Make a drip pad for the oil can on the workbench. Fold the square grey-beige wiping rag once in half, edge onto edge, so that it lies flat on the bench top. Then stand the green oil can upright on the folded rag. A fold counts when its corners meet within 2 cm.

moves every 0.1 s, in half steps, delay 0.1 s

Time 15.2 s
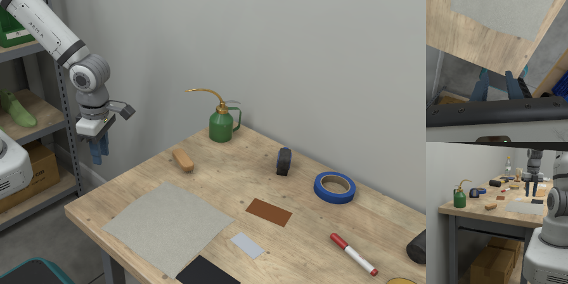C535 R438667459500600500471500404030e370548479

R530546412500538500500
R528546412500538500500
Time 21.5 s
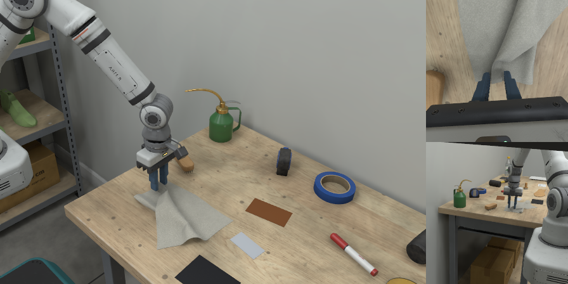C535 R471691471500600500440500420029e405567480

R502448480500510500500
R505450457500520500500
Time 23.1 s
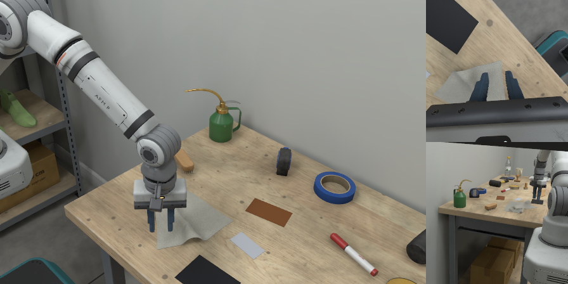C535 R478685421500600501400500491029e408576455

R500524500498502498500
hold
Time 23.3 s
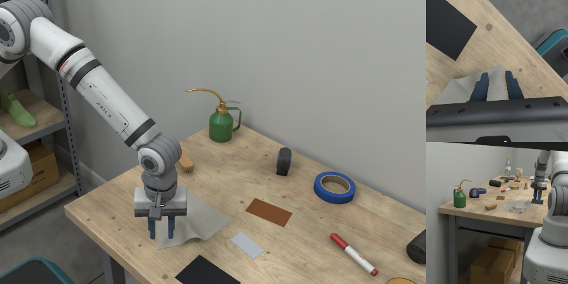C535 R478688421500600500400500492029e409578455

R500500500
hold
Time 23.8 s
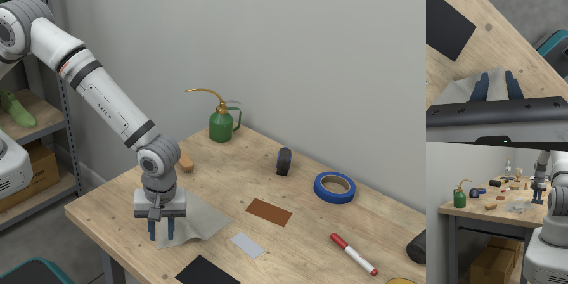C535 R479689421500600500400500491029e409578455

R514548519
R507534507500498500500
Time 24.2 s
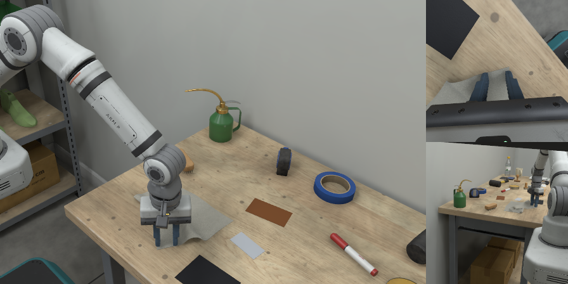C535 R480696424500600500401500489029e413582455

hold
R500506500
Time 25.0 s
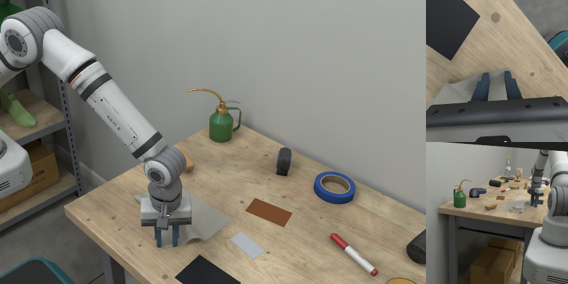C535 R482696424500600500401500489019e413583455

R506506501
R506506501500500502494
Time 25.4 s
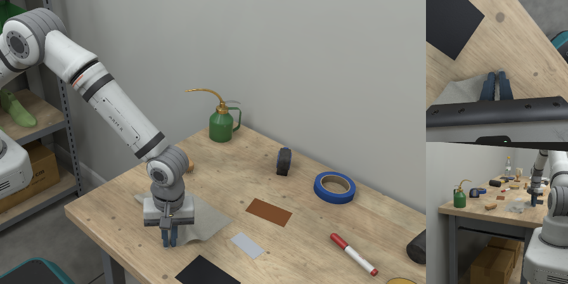C535 R483696424500600500401500489003e414584455

R506506501
R504506502
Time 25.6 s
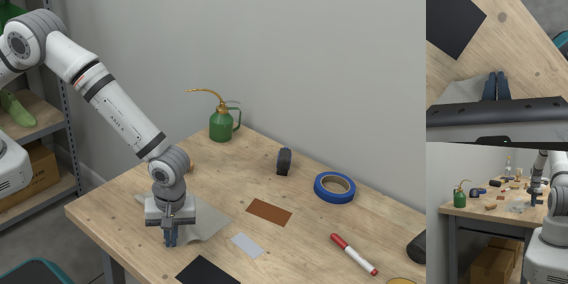C535 R484696424501600500401500489003e414584455

hold
hold
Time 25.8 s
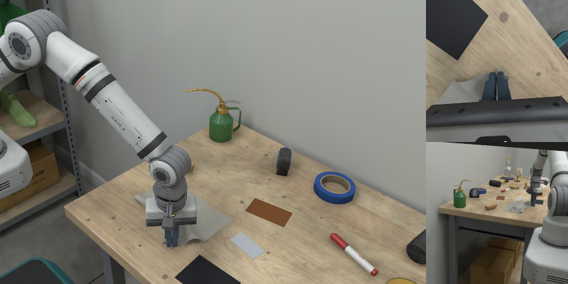C535 R484696424500600500401500489003e415584455

R509490505500492502500
R517472512500484502500
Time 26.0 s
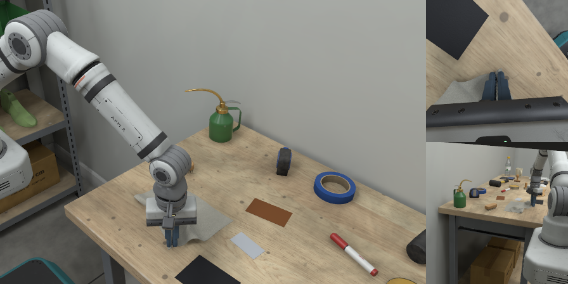C535 R484696424500600500401500488003e415584455

R528448519500474500500
R533436523500466500500
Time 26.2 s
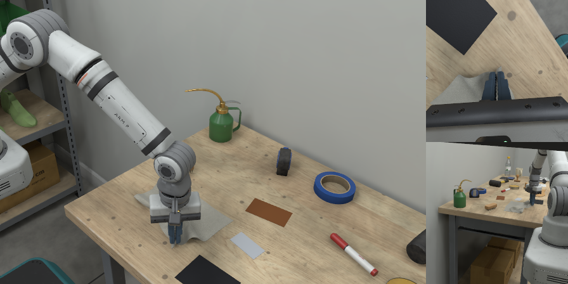C535 R487691426500600500402500479003e415583457

R537438522500462500500
R539452524500460500500
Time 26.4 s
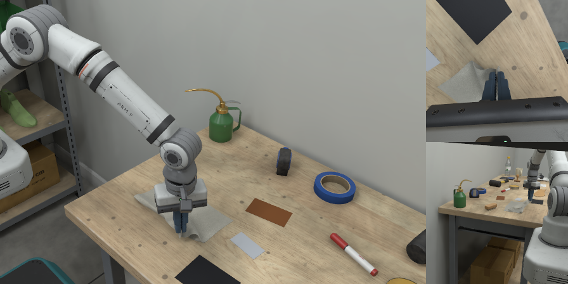C535 R491685428500600500406500466003e415582459

R543468523500460500500
R545488523502460500500
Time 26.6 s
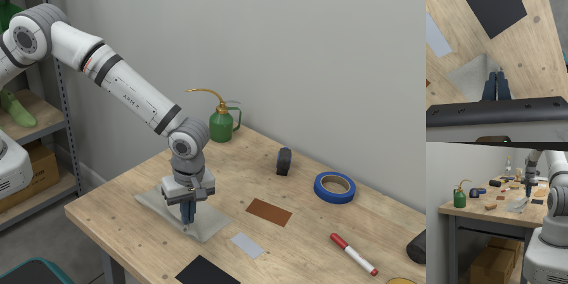C535 R494682430500600500410500456003e415582460

R549514521502460500500
R553534520500462500500
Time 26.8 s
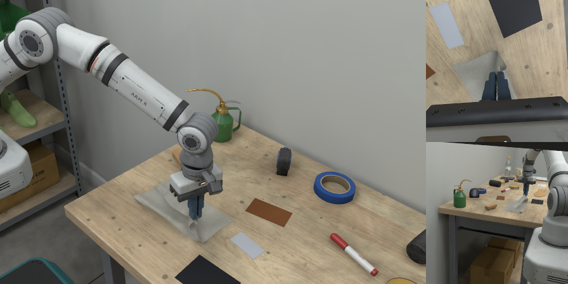C535 R500682433500600500419500441003e419587461

R551546521500466500500
R549548523500472500500
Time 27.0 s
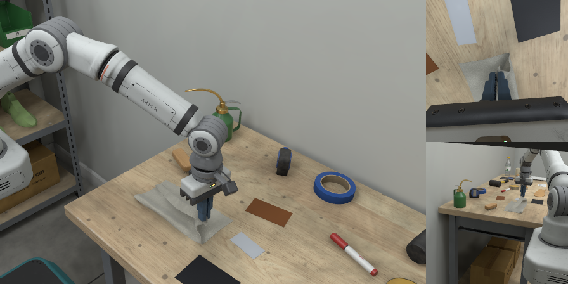C535 R504685434500600500426500433003e421590461

R541542522500478500500
R530534519500484498500
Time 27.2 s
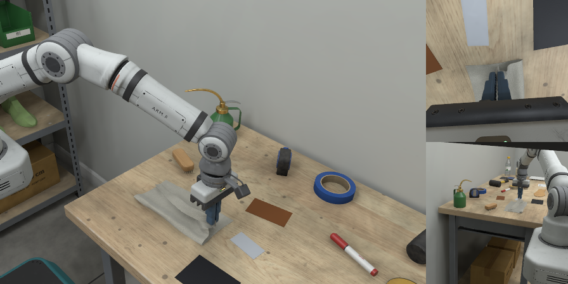C535 R509691437499600500433499425003e427599462

R517520510500490498500
R506508503
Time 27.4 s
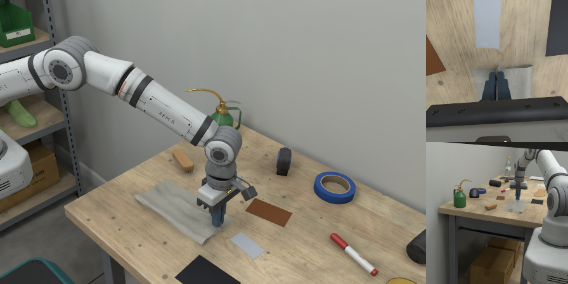C535 R511693439500600500437500423003e428601463

hold
hold
R500500500500500500513
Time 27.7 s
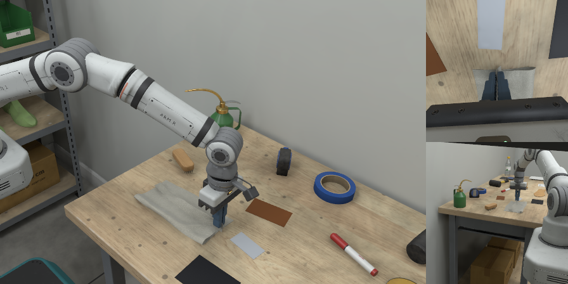C535 R512693439500600500437500423003e428601463

R500498500
hold
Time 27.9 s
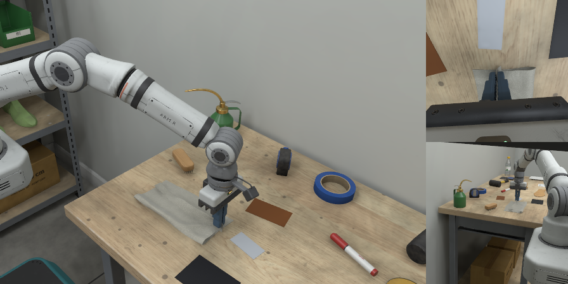C535 R512693439500600500437500423005e428601463

hold
hold
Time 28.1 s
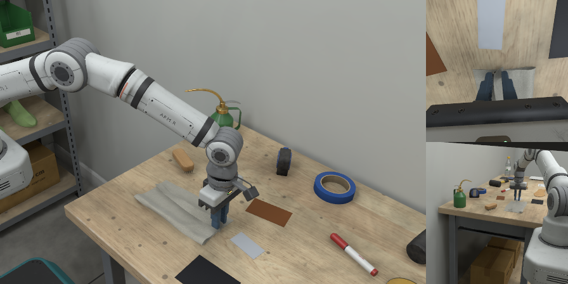C535 R512693439500600500437500422016e428601463

R500496500
R500492500500502500497
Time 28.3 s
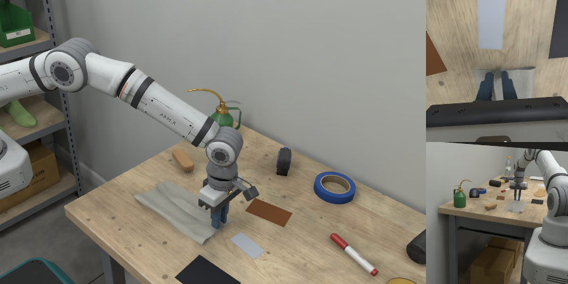C535 R512693439500600500437500422016e428601463

R498484496
R491474491502500500500
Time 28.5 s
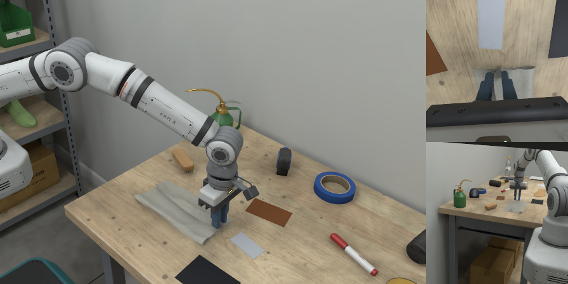C535 R512692439500600500436500423013e428601463

R482478482504498498500
R473492471504496496500
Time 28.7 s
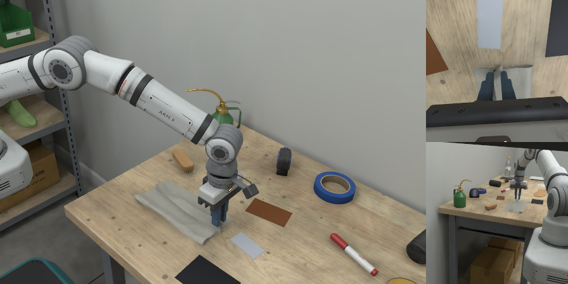C535 R511690438500600500436500423013e427600462

R473516473504498498500
R482528482
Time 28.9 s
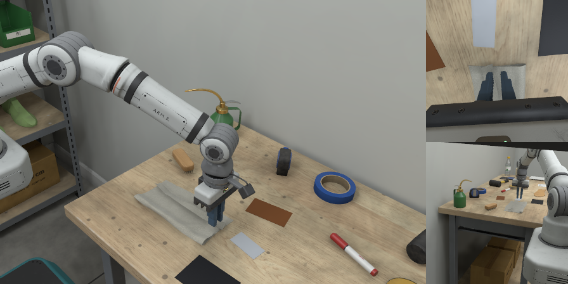C535 R508689434502600502438503422013e425596460

R493536495502500500500
R498532498500498500513
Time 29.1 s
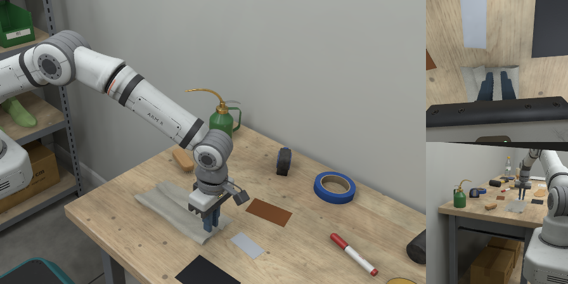C535 R506693433502600503437503422013e425597459

R502522502
R505510508498500500527
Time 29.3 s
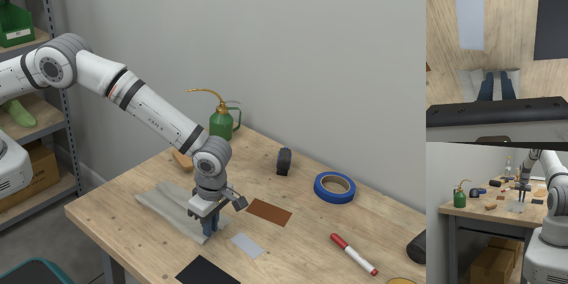C535 R506696433502600503438503422015e425598459

R510504513
R510504513498500502524
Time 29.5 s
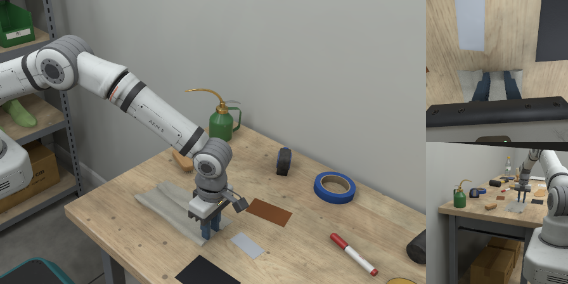C535 R507696434502600502438503422033e426599460

R510504513
R510504513498500502519
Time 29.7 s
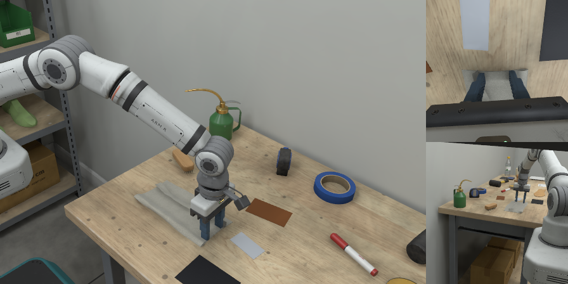C535 R508696435501600501438502422051e427600461

R510504513
R511504513500500500518
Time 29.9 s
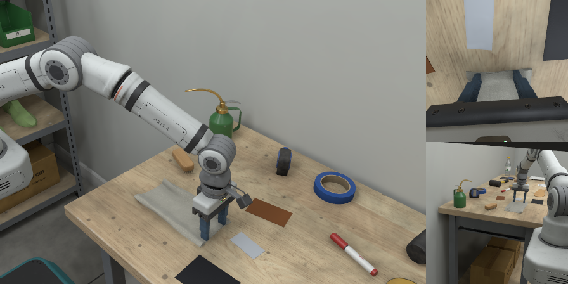C535 R509696436501600501438501422061e427600461

R511504513
R510504513
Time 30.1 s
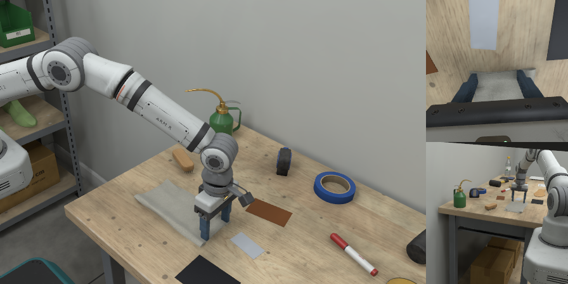C535 R510696438501600501438501422078e428601462

R507504511
R505504508500500500500
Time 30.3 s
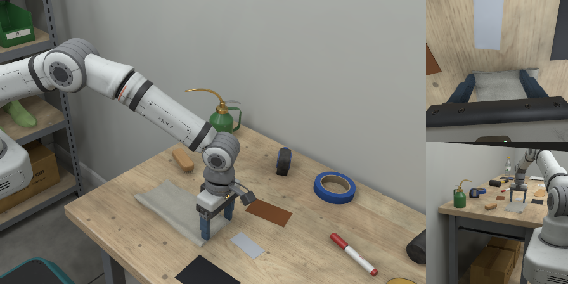C535 R511696438501600501438501422079e428601462

R502490504
R500468502
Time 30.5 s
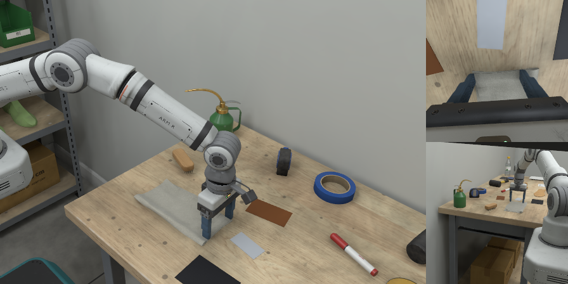C535 R511696439501600500438501422079e428602463

R500450500
R500444500
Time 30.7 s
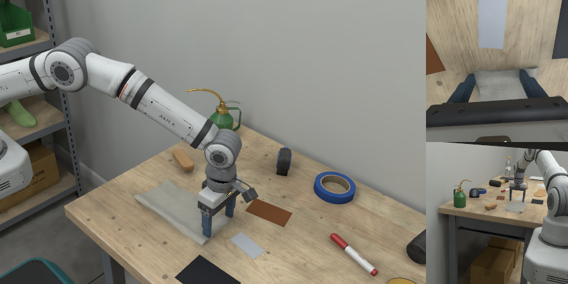C535 R511692439501600500438501422079e427599463

R500460500
hold
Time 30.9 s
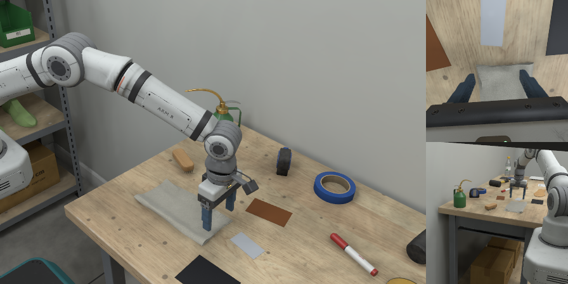C535 R511687439501600501438501422079e426597463

R500496500
hold
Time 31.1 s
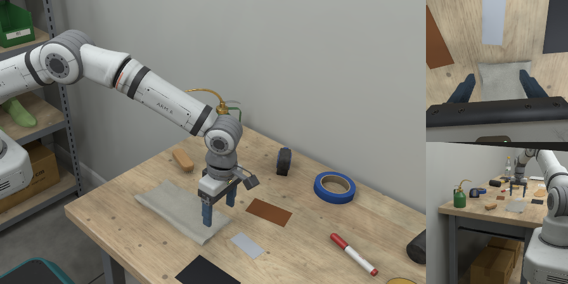C535 R511686439501600501438501422079e426597463

hold
R484500516500500500460
R463500532500500500460
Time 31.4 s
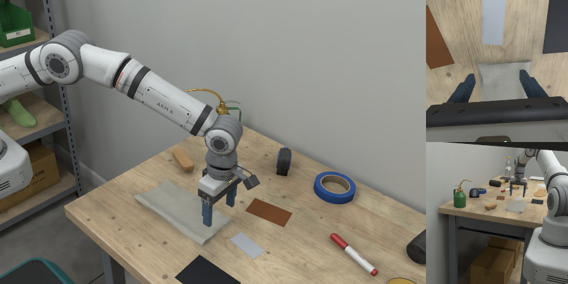C535 R511686439501600501438501422079e426596464

R441500553500500500460
R429502564500500502460
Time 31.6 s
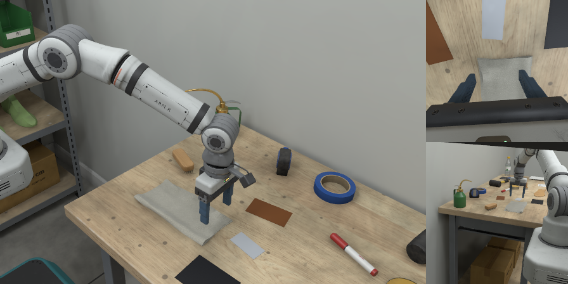C535 R508686442501600501438501422072e424593465

R422504573500500502460
R418502576500500500460
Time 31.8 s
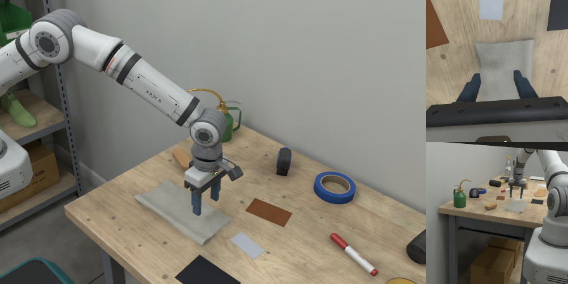C535 R499686450500600501438501422050e418582470

R416502576500500500464
R418502576
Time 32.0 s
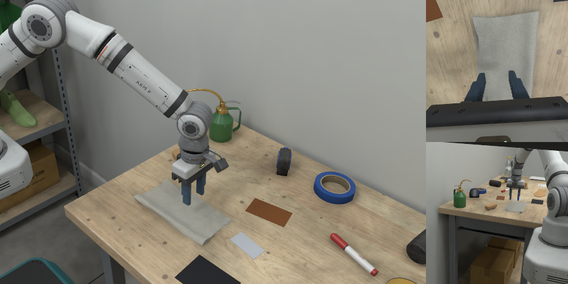C535 R491687458501600500438501422032e413575474

R424504573500500502500
R431506566
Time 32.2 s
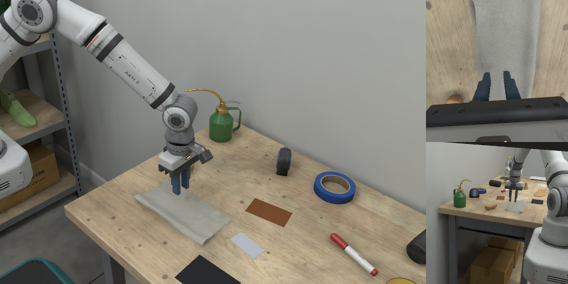C535 R484687464501600500438501422018e411572476

R451516552
R474528537
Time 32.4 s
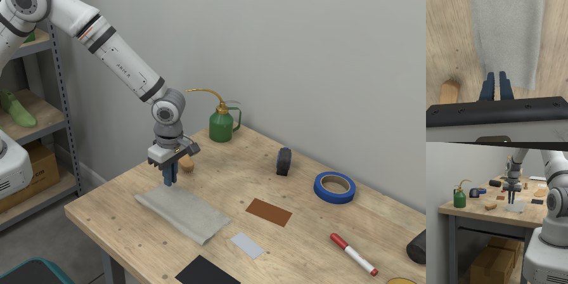C535 R477687471501600500438500422009e407568480

R495536525
R504536518
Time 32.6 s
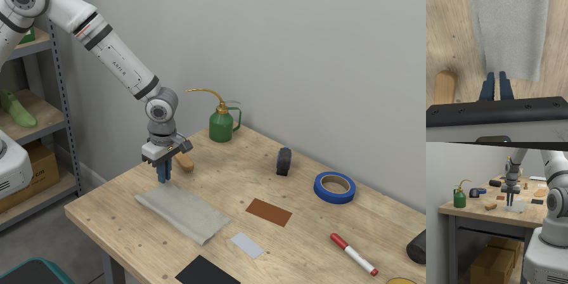C535 R474691476500600500438500422009e407568482

R510530513
R509522509
